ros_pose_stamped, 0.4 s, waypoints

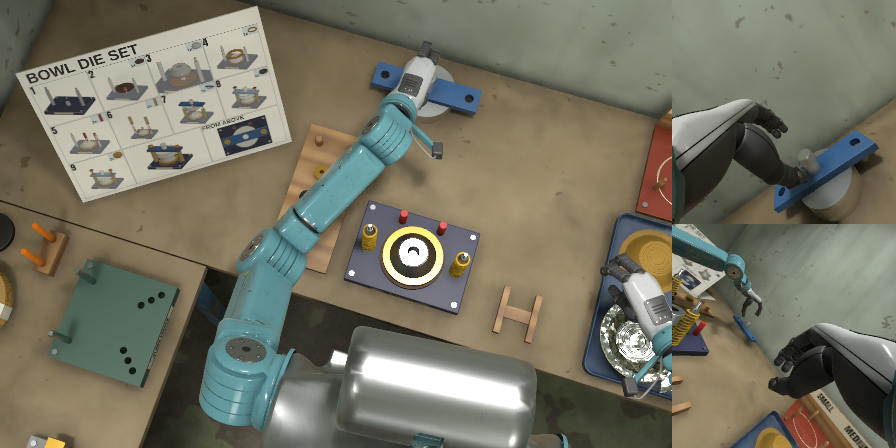R 411 -257 193, 40 31 -86, 71 48 51, 19, tips 15 30 125, 23 64 125, 6 64 125. L 697 134 132, 46 -7 -88, -89 -1 -47, 65, tips 15 -7 124, 21 -87 125, 4 -88 125. Base. Camera 18 75 1489, 26 9 -96, 30 -95 -1
right_pose: {position: {x: 0.4111, y: -0.2566, z: 0.1925}, orientation: {x: 0.449, y: 0.854, z: 0.238, w: 0.110}}
right_gripper: {position: 0.0189}
right_thumb: {thumb_x: 0.0146, thumb_y: 0.0298, thumb_z: 0.1249}
right_index: {index_x: 0.0235, index_y: 0.0635, index_z: 0.1252}
right_middle: {middle_x: 0.0063, middle_y: 0.0638, middle_z: 0.1250}
left_pose: {position: {x: 0.6971, y: 0.1340, z: 0.1320}, orientation: {x: -0.682, y: 0.690, z: -0.196, w: 0.143}}
left_gripper: {position: 0.0654}
left_thumb: {thumb_x: 0.0148, thumb_y: -0.0069, thumb_z: 0.1244}
left_index: {index_x: 0.0209, index_y: -0.0872, index_z: 0.1254}
left_middle: {middle_x: 0.0043, middle_y: -0.0875, middle_z: 0.1254}
base: {forward: 0.0000, left: 0.0000, turn_left: 0.000}

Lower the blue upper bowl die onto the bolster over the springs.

right_pose: {position: {x: 0.4110, y: -0.2564, z: 0.1926}, orientation: {x: 0.449, y: 0.854, z: 0.238, w: 0.110}}
right_gripper: {position: 0.0194}
right_thumb: {thumb_x: 0.0147, thumb_y: 0.0298, thumb_z: 0.1249}
right_index: {index_x: 0.0235, index_y: 0.0636, index_z: 0.1252}
right_middle: {middle_x: 0.0063, middle_y: 0.0632, middle_z: 0.1250}
left_pose: {position: {x: 0.7256, y: 0.1295, z: 0.0645}, orientation: {x: -0.705, y: 0.709, z: -0.005, w: 0.003}}
left_gripper: {position: 0.0657}
left_thumb: {thumb_x: 0.0149, thumb_y: -0.0069, thumb_z: 0.1244}
left_index: {index_x: 0.0210, index_y: -0.0870, index_z: 0.1254}
left_middle: {middle_x: 0.0043, middle_y: -0.0873, middle_z: 0.1253}
base: {forward: -0.0001, left: 0.0000, turn_left: 0.000}
